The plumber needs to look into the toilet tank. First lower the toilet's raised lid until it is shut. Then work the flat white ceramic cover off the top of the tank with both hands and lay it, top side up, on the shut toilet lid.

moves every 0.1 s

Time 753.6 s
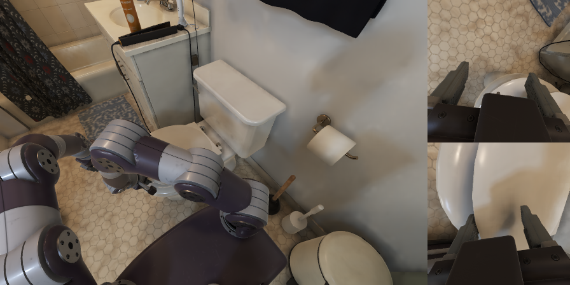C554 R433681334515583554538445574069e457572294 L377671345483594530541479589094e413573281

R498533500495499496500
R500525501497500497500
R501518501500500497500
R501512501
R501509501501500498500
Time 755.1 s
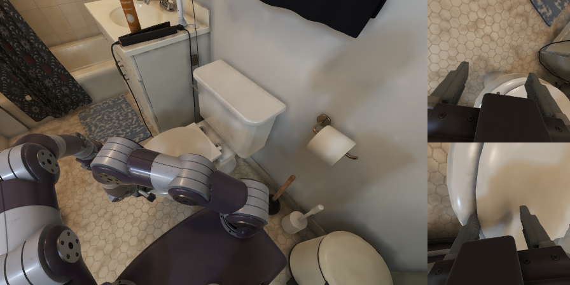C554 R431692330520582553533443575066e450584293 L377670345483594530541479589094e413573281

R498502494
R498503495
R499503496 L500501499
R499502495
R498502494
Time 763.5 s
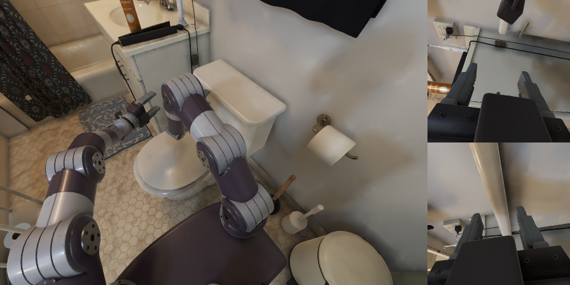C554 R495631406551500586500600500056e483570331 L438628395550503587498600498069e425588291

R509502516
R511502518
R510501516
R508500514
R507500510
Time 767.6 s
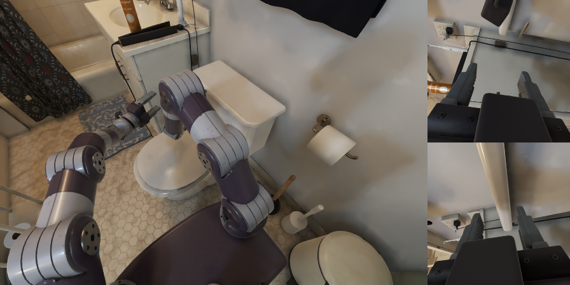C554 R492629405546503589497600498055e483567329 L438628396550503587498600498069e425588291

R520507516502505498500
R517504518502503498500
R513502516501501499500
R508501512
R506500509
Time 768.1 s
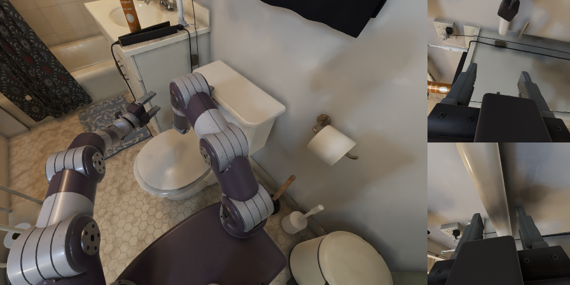C554 R499631413551500586500600500055e487572335 L438628395550503587498600498069e425588291

R505500508
R503501505
hold
hold
R501500500500500500460
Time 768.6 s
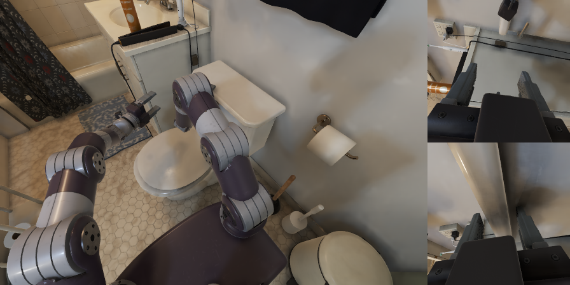C554 R501631416551500586500600500055e488572336 L438628396550503587498600498069e425588291

R501500500500500500460
R501499500500500500460
R500500500500500500490
R500500500500500500490
R500500500500500500490
hold
R501500500
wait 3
R501496500499500502500
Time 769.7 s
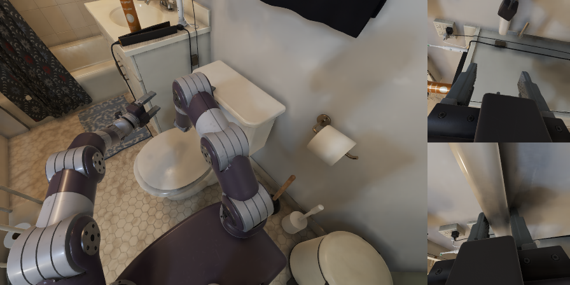C554 R501631416551500586500600500036e488572336 L438628395550503587498600498069e425588291

R501492500497500505500
R501487501496500506500
R500484500497499506500
R496488496499498503500
R491493492501498500500
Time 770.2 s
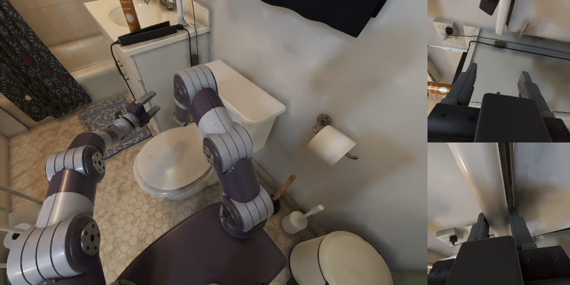C554 R500628415549510587492599494036e490565332 L438628395550503587498600498069e425588290

R486495488501497499500
R484495486501496500500
R484496485501496499500
R483495485502496499500
R484495487502497499500
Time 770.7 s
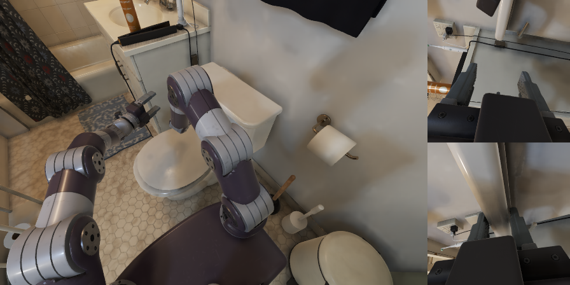C554 R495628409544509590493600494036e488564329 L438628395550503587498600497069e425588290

R486496488501497499500
hold
R496497496
hold
hold
R498498499501500499526
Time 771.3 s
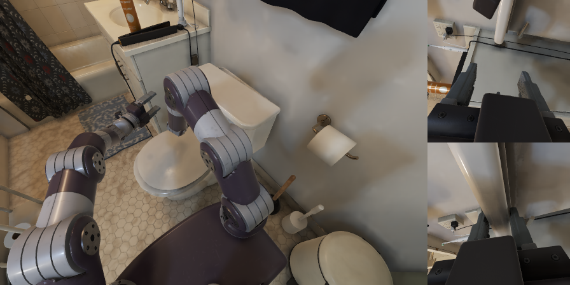C554 R492628407541508591493600494036e486563327 L438628395550503587498600498069e425588290

hold
R501500504
R506505510500500499500 L500501499
R507505512
R507504510501500499500
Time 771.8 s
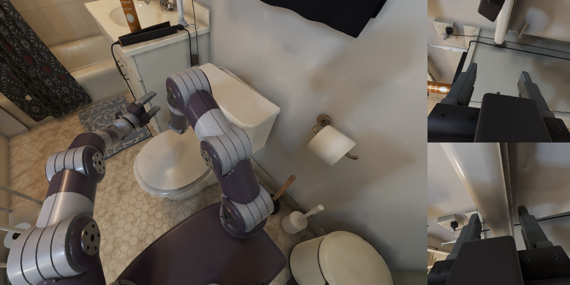C554 R493628410542507591494600495062e487565330 L438628395550503587498600498069e425588291

R506503508
R504502507
R502501504
hold
hold
R500500499500500500460
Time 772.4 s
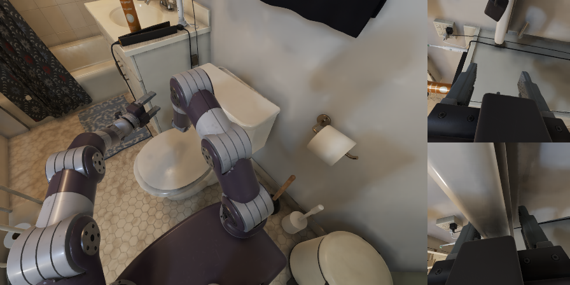C554 R495629414542506591495600496062e488567332 L438628395550503587498600498069e425588291

R500500499500500500460
R500500499500500500460
R500500499500500500490
R500500499500500500490
R500500499500500500490
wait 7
R500499498
hold
hold
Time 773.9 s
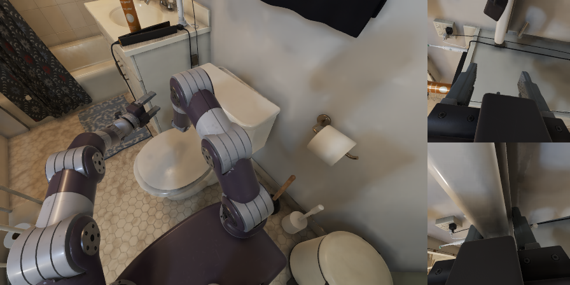C554 R495629414542506591495600495042e488567332 L438628395550503587498600498069e425588291

R494498493501499500500
R487497487500498500500
R482496482501497500500
R481496481502497499500
R481497481502497498500 L500500499
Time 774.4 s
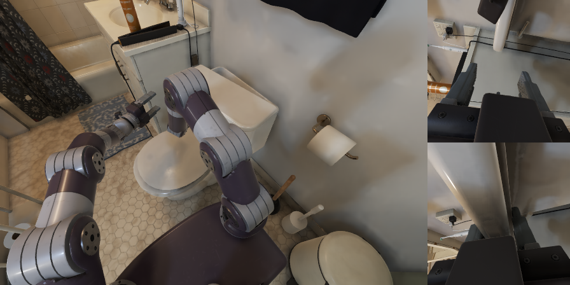C554 R488629407536507593495600495041e486565328 L438628395550503587498600498069e425588290

R481497482502497498500
R482497483502497498500 L500500499
R482497483503496498500
R482497482503495499500
R482496482502494499500
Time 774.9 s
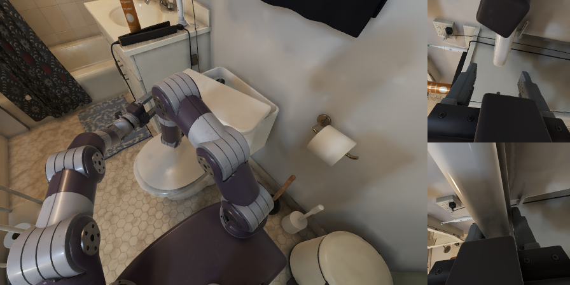C554 R480630399530505595497600496041e481565323 L438628395550503587498600498069e425588290

R484495483502493500500
R487496485503494499500
R492495491
R496494497502499500500
hold
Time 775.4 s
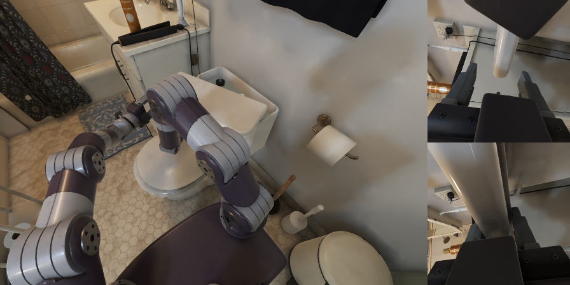C554 R475630393522505597498600496041e479564320 L438628395550503587498600498069e425588290

hold
L505501506
L510503514501500499500
R498495499 L512504518
L513503519501499499500
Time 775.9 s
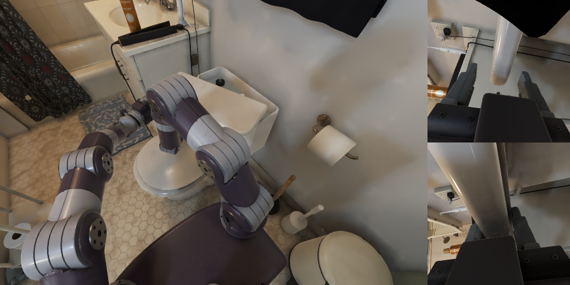C554 R475630393522504598498600496041e479564319 L442630401550502587499600498069e427592293

L513503519
L513503519502499499500
L512503518
L511503516
L508502512
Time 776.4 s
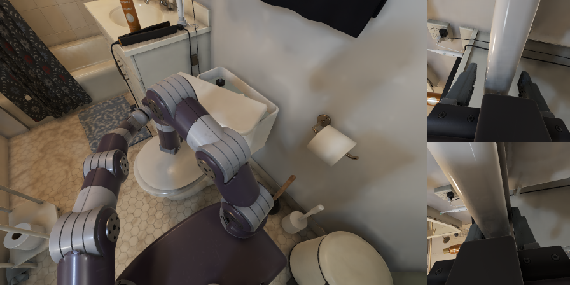C554 R475630393522504598499600496041e479564319 L448631411549500587500600500069e431604298

L507501509501499499500
L504500505
hold
hold
L500500499500500500460
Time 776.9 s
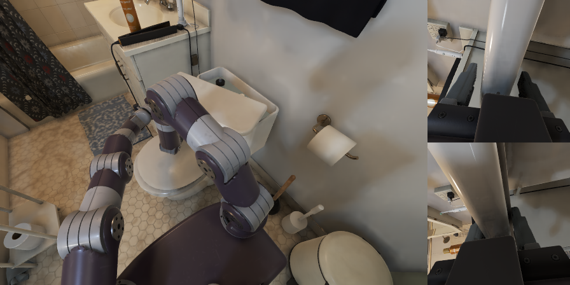C554 R475631393522504598499600496041e479564320 L450632414549499587501600500069e432608300

L500500499500500500460
L500499499500500500460
L500500499500500500460
L500499499501499500490
R498493499 L500500499501499500490
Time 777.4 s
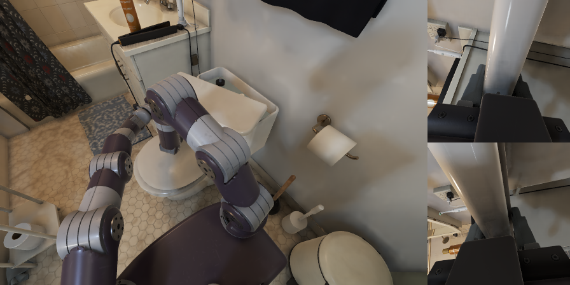C554 R475631393522505597499600495041e479564319 L450632414548500587501600499042e432607300

L500500499501500500490
hold
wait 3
R500500499500500500500
hold
hold
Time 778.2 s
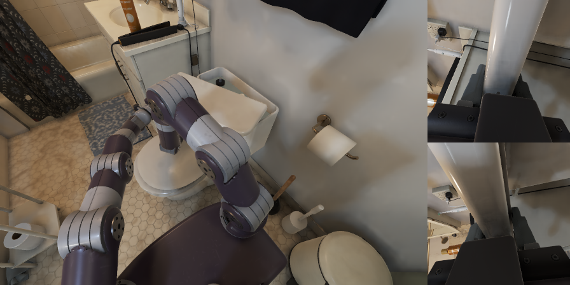C554 R475631393522505597499600495041e479564320 L450632414549499587502600500042e432608300

hold
R500498499501500500529
hold
hold
hold
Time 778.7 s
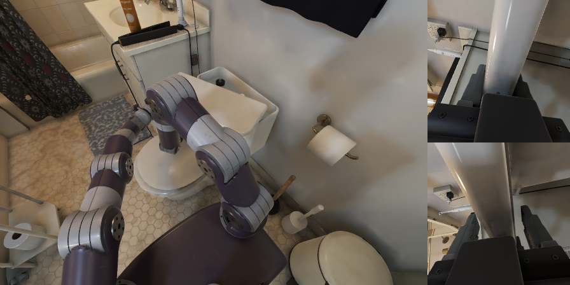C554 R475631393522505597499600495070e479564320 L450633414549500587501600500042e432608300

R501500498
R505498493502502500500
R511495486503506500500
R519496477503510500500
R527499470502513500500
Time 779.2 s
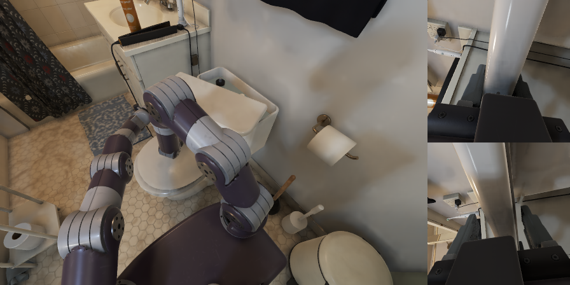C554 R481629386531502595498600499070e478563317 L450633414549500587501600499042e432608300

R532501465501516499500
R534501463501517499500
R534501463501517499500
R534501463501518499500
R535501464501517499500
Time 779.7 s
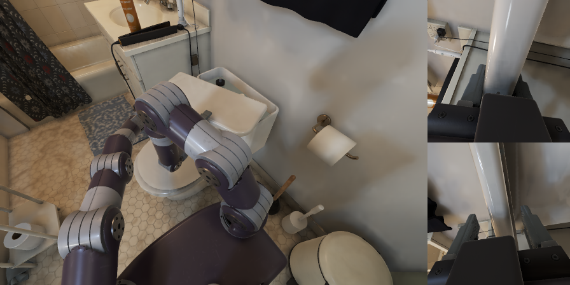C554 R499630367557500582500600500070e476563312 L450633414549500587501600499042e432608300

R537502466501515499500
R540501469500513499500
R541501473500512500500
R543501480501510500500
R544500489501508500500
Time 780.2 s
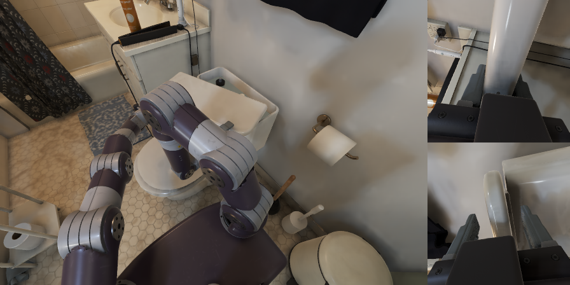C554 R518630354571499570501600501070e478563312 L450633414549500587501600499042e432608300

R538500501500505500500
R530500510500503500500
R521501512
R513501509
R507500505
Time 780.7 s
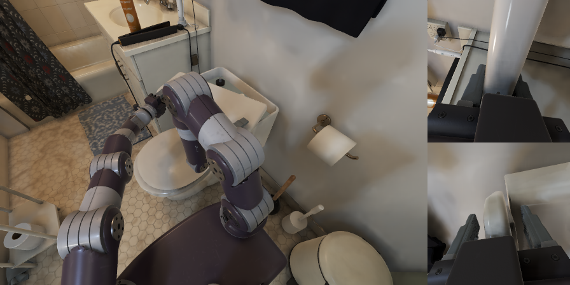C554 R533630359575499566501600501070e487563320 L450632414549500587501600499042e432608300

hold
hold
R501500499500500500460
R501500499500500500460
R500500499500500500460
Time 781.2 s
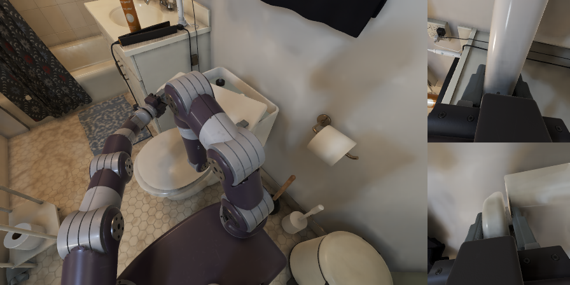C554 R533630359575499566501600500042e488562321 L450632414549500587501600499042e432607300

R500499499501500500490
R500499499501500500490
R500498499501500500490
hold
hold
R500499499
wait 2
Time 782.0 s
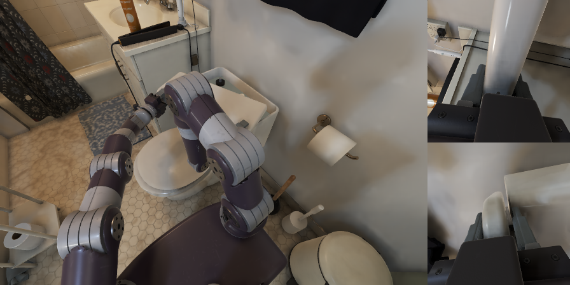C554 R533630359575499566501600500042e488563321 L450632414549500587501600499042e432608300

R498490498 L499489498
R494483495 L496482496
R483486487502502500500 L487482492503502500500
R472492480505503499500 L478488488505503499500
R467495478504503498500 L473495485505503498500
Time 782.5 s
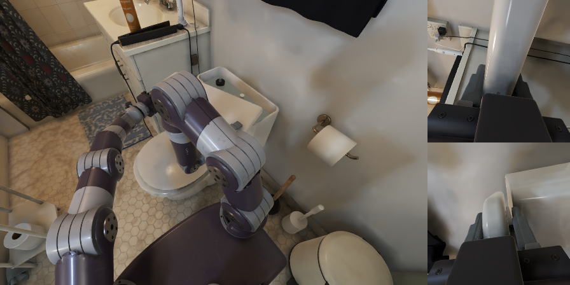C554 R526627354577502564499600497042e485558312 L445629411550504586499600496042e429601298

R468496478 L473496484504502498500
R468498478505501499500 L473496483505502499500
R468501478504501499500 L471499482
R468501478 L471499481504501499500
R468500478 L470499480
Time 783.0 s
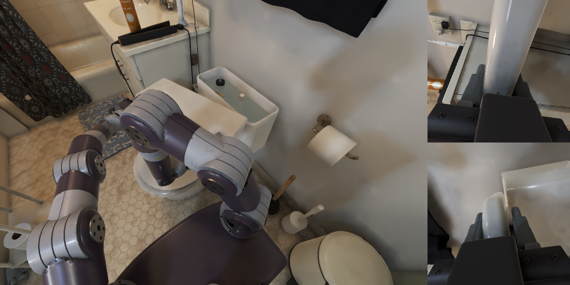C554 R509629342579503561499600496042e473560301 L429631402553504585499600496042e419598294

R468501478 L469499478
R470502479 L469500477
R471501480504497499500 L469499476504499499500
R473501481 L470500476504498498500
R474501481504496499500 L470499475505498498500
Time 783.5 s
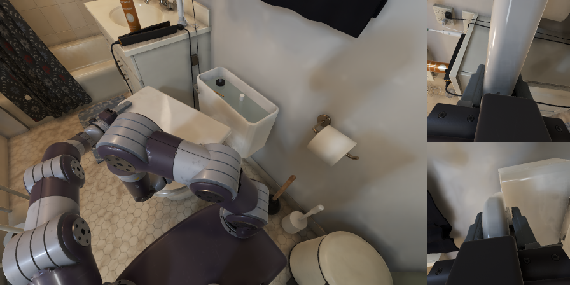C554 R491631330578503562499600497042e465564290 L411633388551504586499600496042e410595288

R475501482504496499500 L470500475504498499500
R476500484504495499500 L470499475504497499500
R479500485504495499500 L473499476504497499500
R484499488504495499500 L479499480505498499500
R489499491 L485498485505498498500
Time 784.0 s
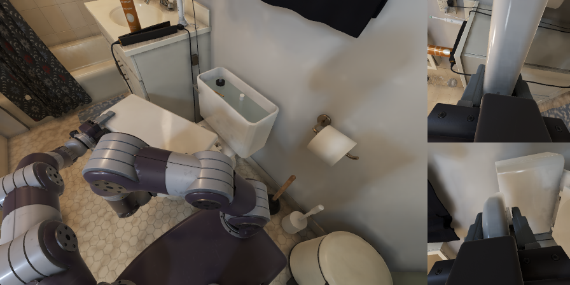C554 R480633322575503567499600496042e461568282 L396635376546505588499600495042e403592281

R495498496 L492496493
R499497499504498499500
hold
R501496499
L501495499
hold
R501498499 L501497499
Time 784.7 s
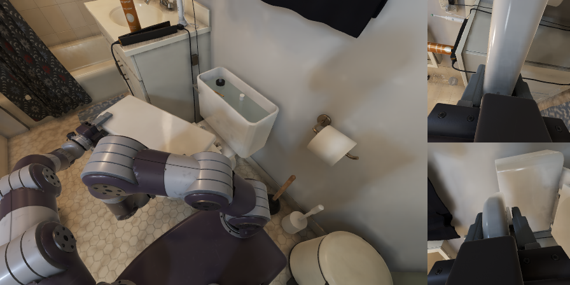C554 R479633322574503567499600496042e460568281 L395635375546504589499600496042e401591279

R501502499e496506499 L501501500e500510501
R501507499e496511499 L501506500e500515501
R501513499e496517499 L501512499e499519501
R501514499e496519499 L501513499e499520501
R500510499e498516499 L501509500e499518501
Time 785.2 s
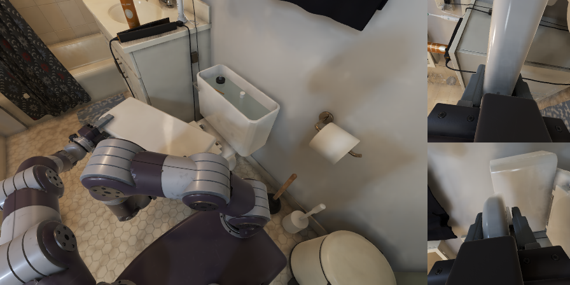C554 R479636322574503568499600496042e459570281 L395638375546504589499600496042e401593280

R500509499e499515499 L501507500506501499500e500517500
R501510499505499499500e498516499 L501509499e500518500
R501509499505499499500e499514499 L500508499506500499500e500516500
R501508499505499499500e500512499 L500507499e500515500
R501509499e500513499 L501508500e500516499
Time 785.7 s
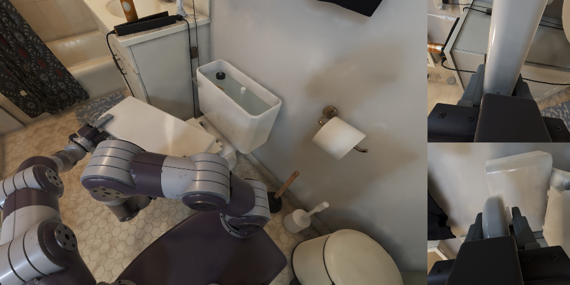C554 R479636322573502568500600498042e458571281 L395637375546502589500600497042e401594280

R501511499e500513499 L501510500e501518499
R500510499e500513499 L500509500e501517499
R500510499e500514499 L500510499e500517499
R501511499e500514499 L500511499e500517500
R501512499e499514500 L501511500e501517500
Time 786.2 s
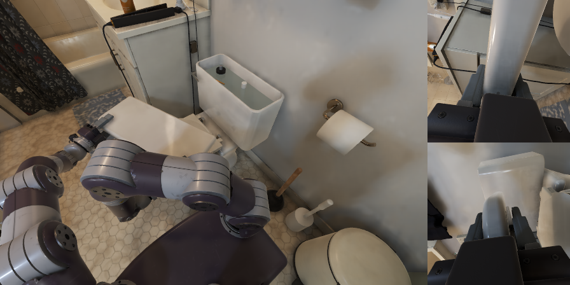C554 R479636322573502568500600498042e459570281 L395638375546503589500600497042e401593280

R501510499e499512500 L501508500e501516499
R501508499e500511500 L500507500e501515499
R500509499e500512500 L500508500e500515499
R500510499e500513500 L500509500e500516499
R501510499e500513500 L500510500e501517499
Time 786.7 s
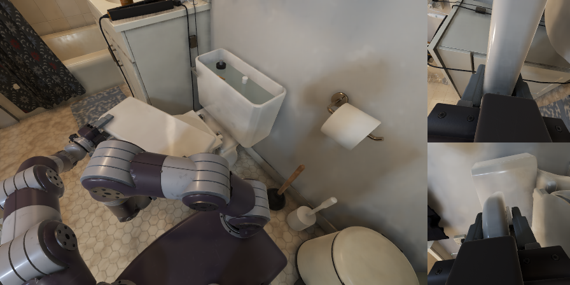C554 R479636322573502568500600498042e459570281 L395638375546503589500600497042e401593280

R501510499e499513500 L501508500e501516499
R501510499e499512500 L501508500e501515499
R501509500e500511500 L500508500e501514499
R501508500e500512500 L500508499e501515499
R500510499e499513500 L500509499e501516499
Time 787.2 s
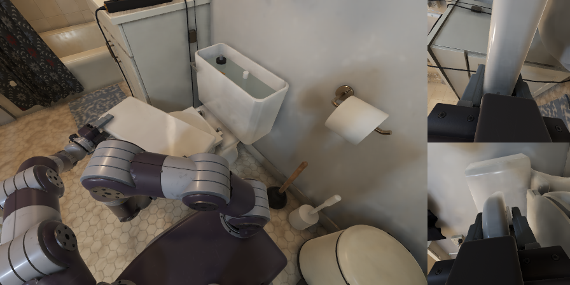C554 R479636322573502568500600498042e458570281 L395638375546503589500600497042e401593280

R500509499e500512500 L501508500e501515499
R501508499505500499500e500512500 L501507500e501515500
R501509499e500512500 L501508500e501515499
R500510499e499513500 L500510500505500499500e500516499
R500510500e499512500 L500509500e500515499
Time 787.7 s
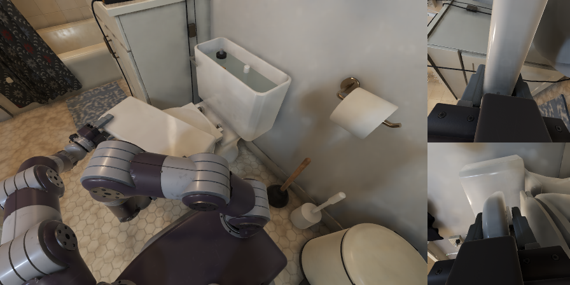C554 R479636322573501568500600498042e458570281 L395638375546502589500600497042e401594280

R501508500e500510500 L500507499e501513499
R501508499e500510500 L501506499506500500500e501513499
R500508499e500510500 L501507500e501514499
R500508499e500510500 L500507500e501514499
R500508500e500509500 L500507500e501514499
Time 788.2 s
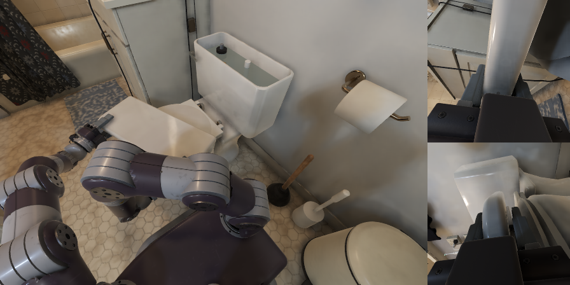C554 R479636322573501568500600499042e458571281 L395638375546502589500600498042e401594280

R501507499e500509500 L500506500e501513498
R501505499e501507500 L501504500e502512498
R501501499e503504500 Le502508498
Re501502501 L500497500
hold
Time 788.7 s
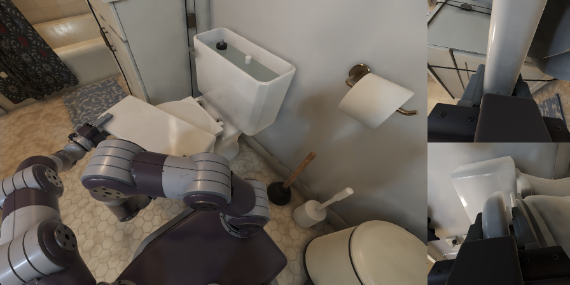C554 R479635322573501568500600499042e459570281 L395637375546502589500600498042e401593280

L500496500
hold
hold
R501499499 L500498500
R501502499 L500501500
R501503500 L500502500
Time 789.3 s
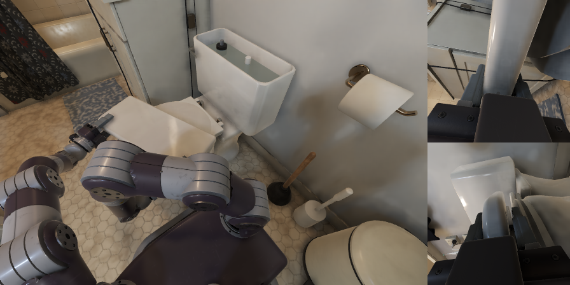C554 R479636322573501568500600499042e458571281 L395638375546502589500600498042e401595280

R501502500 L500501500
R501502499 L500501500
R501503499 L500502499
R501503499 L500502499
R501503499 L500503500
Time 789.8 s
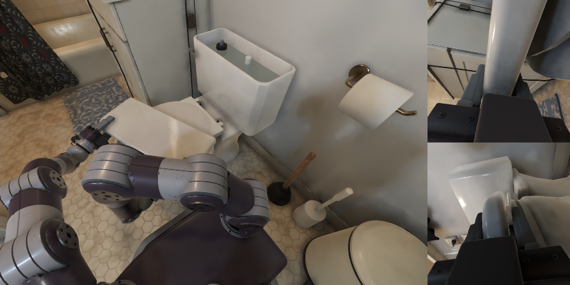C554 R479639322573500568500600500042e457575281 L395640375546500589500600500042e400597281

R501503499 L500504500
R501503500 L500506500
hold
R500499500503500499500 L500499500
hold
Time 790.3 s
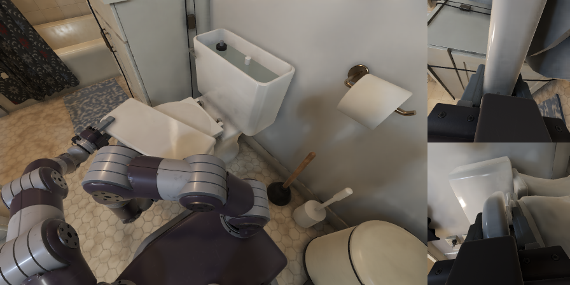C554 R479640322573500568500600500042e456575281 L395641375546500589500600500042e400598281

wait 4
R500498500 L500498500
hold
hold
hold
R501501499500500500518 L500500499500500500518
hold
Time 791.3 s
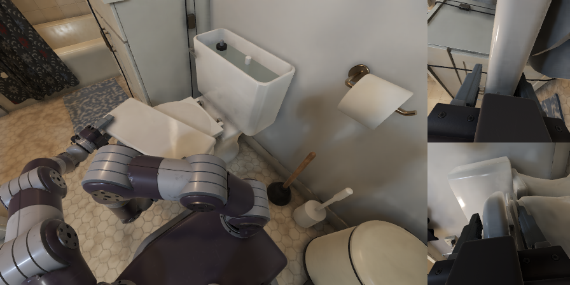C554 R479639322573501568500600499060e456575281 L394640375546501589500600499061e400597281

R500501500 L501502499
hold
hold
R496500495 L497501493
R489500488 L493500484
